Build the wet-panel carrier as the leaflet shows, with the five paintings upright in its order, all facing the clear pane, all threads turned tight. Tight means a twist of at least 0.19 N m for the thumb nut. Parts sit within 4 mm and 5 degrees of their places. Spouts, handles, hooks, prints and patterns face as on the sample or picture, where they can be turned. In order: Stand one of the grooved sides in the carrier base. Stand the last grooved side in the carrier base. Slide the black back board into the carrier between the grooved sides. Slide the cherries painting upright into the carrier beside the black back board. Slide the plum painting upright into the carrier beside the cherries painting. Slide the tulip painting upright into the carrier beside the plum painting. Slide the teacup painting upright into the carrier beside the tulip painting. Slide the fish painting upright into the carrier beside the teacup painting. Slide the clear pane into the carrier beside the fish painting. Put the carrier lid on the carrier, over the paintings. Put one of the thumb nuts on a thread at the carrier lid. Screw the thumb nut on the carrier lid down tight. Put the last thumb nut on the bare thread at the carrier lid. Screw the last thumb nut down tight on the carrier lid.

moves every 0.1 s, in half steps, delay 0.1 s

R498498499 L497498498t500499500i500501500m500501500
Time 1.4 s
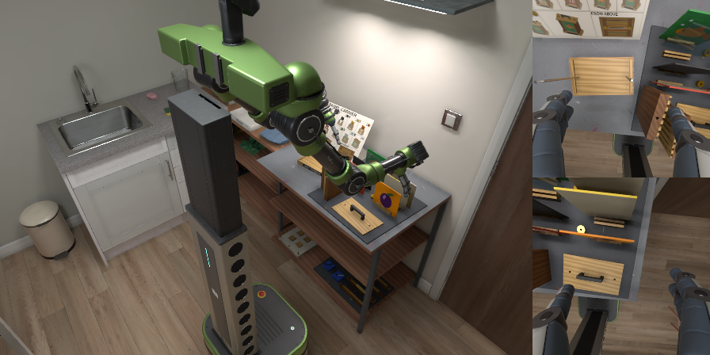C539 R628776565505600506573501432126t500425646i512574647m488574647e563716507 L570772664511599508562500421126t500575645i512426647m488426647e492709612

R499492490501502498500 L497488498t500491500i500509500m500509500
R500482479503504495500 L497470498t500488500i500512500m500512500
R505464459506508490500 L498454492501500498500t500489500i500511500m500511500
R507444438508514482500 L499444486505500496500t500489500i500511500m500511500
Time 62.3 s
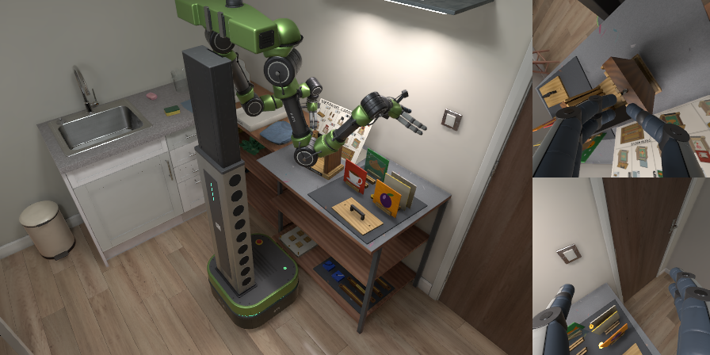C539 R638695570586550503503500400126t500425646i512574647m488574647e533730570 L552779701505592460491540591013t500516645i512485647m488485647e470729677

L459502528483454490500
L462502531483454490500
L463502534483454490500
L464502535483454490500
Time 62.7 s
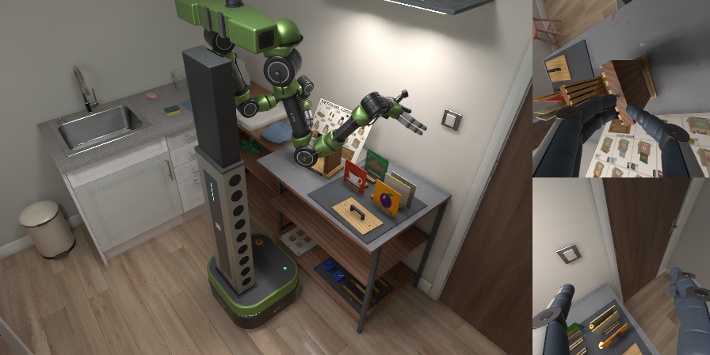C539 R638695570586550503503500400126t500425646i512574647m488574647e533730570 L547779706521587455471550582013t500516645i512485647m488485647e463730678

L463502534483454490500
L463502537484452491500
L462502539484452491500
L463502541484452491500
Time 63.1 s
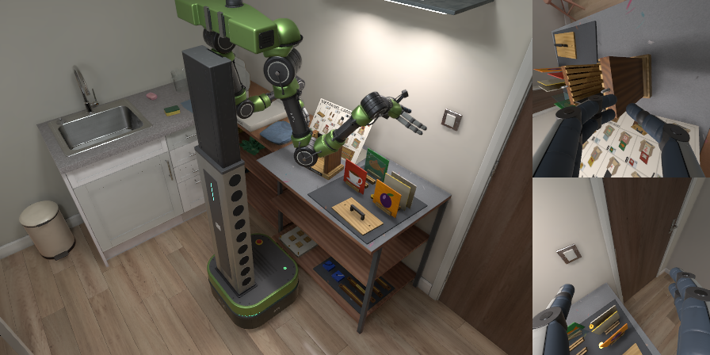C539 R638695570586550503503500400126t500425646i512574647m488574647e534730570 L542780712538581455454559567013t500516645i512485647m488485647e457732677

L462502543484452491500
L462502543483454490500
L461502545482454492500
L463502546482454492500
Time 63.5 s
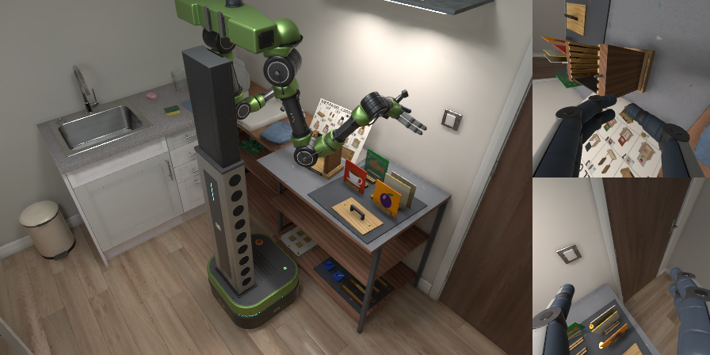C539 R638695570586550503503500400126t500425646i512574647m488574647e533730570 L537780718551575459443566549013t500516645i512485647m488485647e454732676

L462502548483452493500
L461502549483452493500
L460502551483452493500
L461502554483454493500
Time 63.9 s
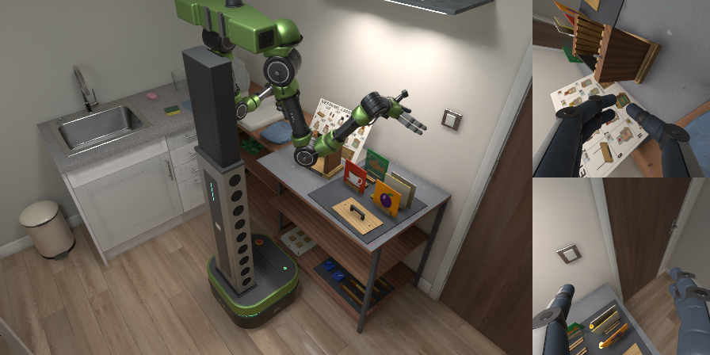C539 R638695570586550503503500400126t500425646i512574647m488574647e534730570 L531780727566568468435573523013t500516645i512485647m488485647e450733675

L460502556482454492500
L459502557481454494500
L459502557481452494500
L459502557481452494500
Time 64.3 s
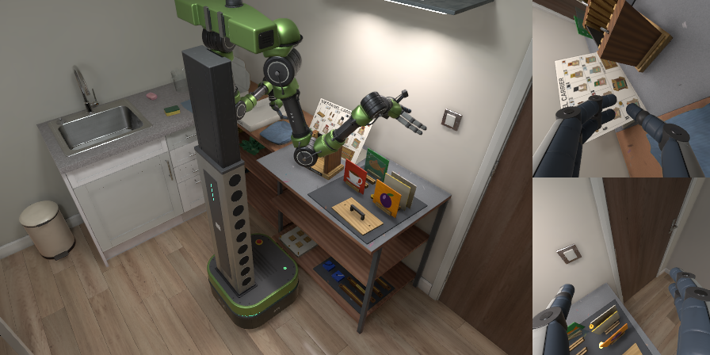C539 R638695570586550503503500400126t500425646i512574647m488574647e534730570 L525781737575563480435576498013t500516645i512485647m488485647e448733676

L458502555481454494500
L457502556481454494500
L457502556481454494500
L456502558481454494500
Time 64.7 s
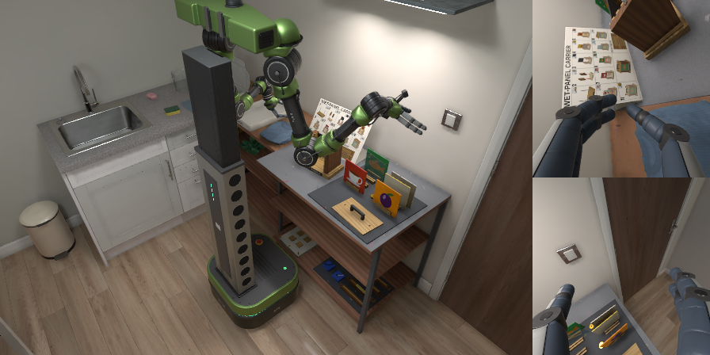C539 R638695570586550503503500400126t500425646i512574647m488574647e534730570 L519781746581559493442577474013t500516645i512485647m488485647e447733677

L454502557479454493500
L454500557479454493500
L453502556479454493500
L453500556479454493500
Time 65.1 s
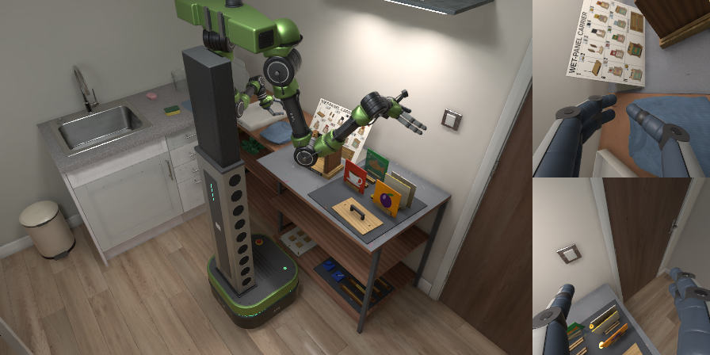C539 R638695570586550503503500400126t500425646i512574647m488574647e534730570 L512781756583556508454574451013t500516645i512485647m488485647e446733679

L453502556476454494500
L453502556476456494500
L453502556476456494500
L451502555477456492500
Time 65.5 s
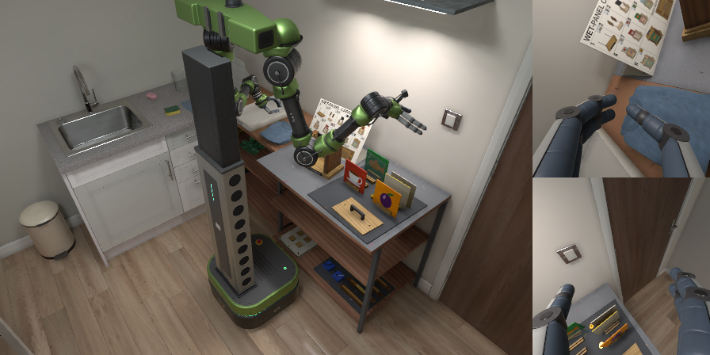C539 R638695570586550503503500400126t500425646i512574647m488574647e534730570 L506782765581555519469569434013t500516645i512485647m488485647e446732681

L450500552475456491500
L451500551475456491500
L452500549474458490500
L451500546474458490500
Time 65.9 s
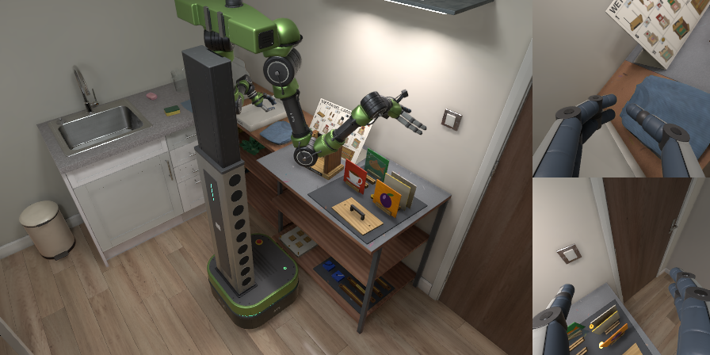C539 R637695570586550503503500400126t500425646i512574647m488574647e534730570 L497782775577555533493558419013t500516645i512485647m488485647e445732686

L452502544474458490500
L451500543474458490500
L451500543474458490500
L452500542474458490500
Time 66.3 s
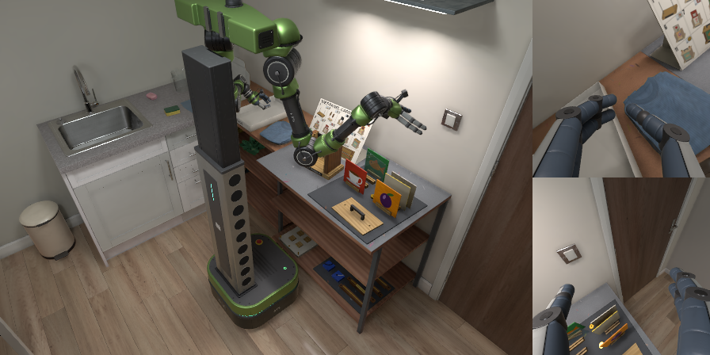C539 R637695570586550503503500400126t500425646i512574647m488574647e534730570 L490782782571556542516545412013t500516645i512485647m488485647e443731689

L452500542472458489500
L452500542472458489500
L453500540473458487500
L452500537473460487500
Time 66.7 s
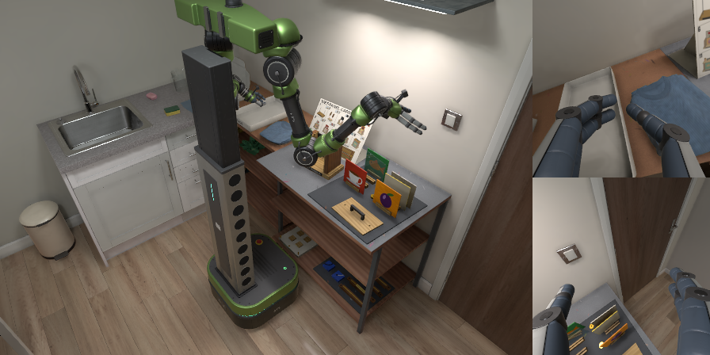C539 R637695570586550503503500400126t500425646i512574647m488574647e534730570 L482783790564559549539530413013t500516645i512485647m488485647e442730693

L452500537473460487500
L453500535475462488500
L461502529478468490500
L469500522483474493500
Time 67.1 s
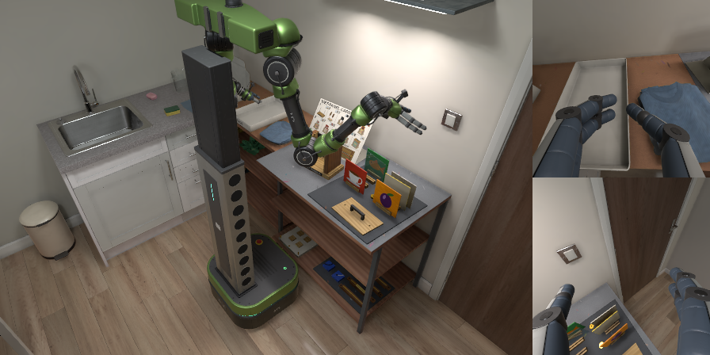C539 R637695570586550503503500400126t500425646i512574647m488574647e534730570 L475783796557563553558514420013t500516645i512485647m488485647e440729696

L482498513490484494500
L490498506
hold
hold
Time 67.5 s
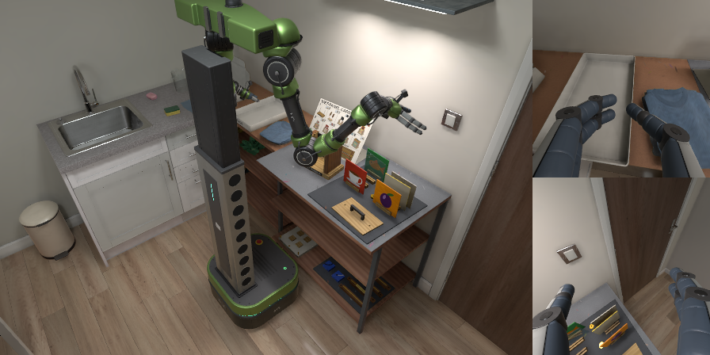C539 R637695570586550503503500400126t500425646i512574647m488574647e534730570 L473783798555564554564509424013t500516645i512485647m488485647e439728697

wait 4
L500498496
hold
hold
hold
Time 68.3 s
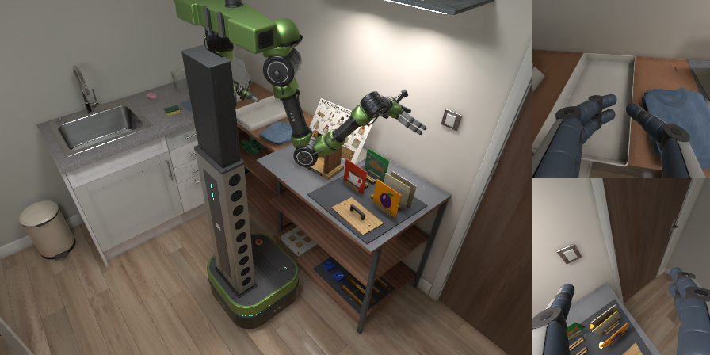C539 R637695570586550503503500400126t500425646i512574647m488574647e534730570 L473783797555564554564509424013t500516645i512485647m488485647e439729697

hold
B499500497
L498500499 B498501490
B496501478
L498498499 B493502466
